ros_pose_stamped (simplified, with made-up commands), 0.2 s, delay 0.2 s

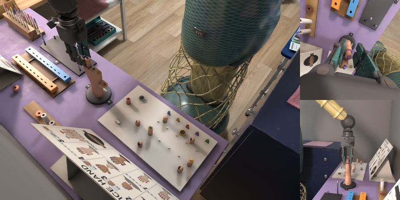R 657 -223 1019, 0 0 -100, -99 -16 0, 30. Camera 952 375 1628, -44 -37 -82, -67 74 2
pose: {position: {x: 0.6574, y: -0.2231, z: 1.0195}, orientation: {x: -0.763, y: 0.647, z: 0.000, w: 0.001}}
gripper: {position: 0.0301}

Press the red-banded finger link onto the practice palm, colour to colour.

pose: {position: {x: 0.6559, y: -0.2186, z: 1.0579}, orientation: {x: -0.770, y: 0.638, z: -0.001, w: 0.001}}
